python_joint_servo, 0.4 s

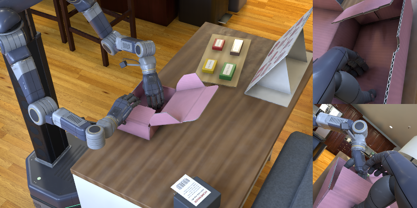R joints 24 40 -15 56 93 -101 -87, 520 -116 104, 1 72 -70, 1 70 72, 80, tips 15 -8 124, 21 87 125, 4 86 125, -13 89 122, -28 91 108. L joints 10 32 -32 83 32 -76 -23, 533 31 17, 1 1 -100, -66 75 0, 41, tips 15 -18 124, 21 -75 125, 4 -73 125, -12 -75 122, -27 -77 109. Torso joints 606. Base. Camera 1286 -1171 1320, -38 63 -68, 87 48 -4
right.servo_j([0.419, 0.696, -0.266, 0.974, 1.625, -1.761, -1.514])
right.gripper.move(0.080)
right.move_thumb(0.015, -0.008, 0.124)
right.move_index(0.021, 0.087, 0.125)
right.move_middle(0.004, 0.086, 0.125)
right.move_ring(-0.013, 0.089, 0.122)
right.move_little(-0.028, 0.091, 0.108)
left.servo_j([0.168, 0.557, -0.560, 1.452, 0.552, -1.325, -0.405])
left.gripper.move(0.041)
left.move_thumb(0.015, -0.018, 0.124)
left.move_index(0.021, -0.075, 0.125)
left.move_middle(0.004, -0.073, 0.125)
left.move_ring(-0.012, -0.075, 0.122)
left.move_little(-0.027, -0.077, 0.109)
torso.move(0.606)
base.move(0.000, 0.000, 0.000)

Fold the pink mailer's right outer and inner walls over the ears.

right.servo_j([0.420, 0.706, -0.266, 0.941, 1.622, -1.765, -1.537])
right.gripper.move(0.061)
right.move_thumb(0.015, 0.008, 0.125)
right.move_index(0.021, 0.082, 0.125)
right.move_middle(0.004, 0.084, 0.125)
right.move_ring(-0.013, 0.081, 0.122)
right.move_little(-0.027, 0.084, 0.109)
left.servo_j([0.169, 0.540, -0.566, 1.421, 0.545, -1.303, -0.425])
left.gripper.move(0.026)
left.move_thumb(0.015, -0.028, 0.123)
left.move_index(0.021, -0.071, 0.125)
left.move_middle(0.004, -0.072, 0.125)
torso.move(0.605)
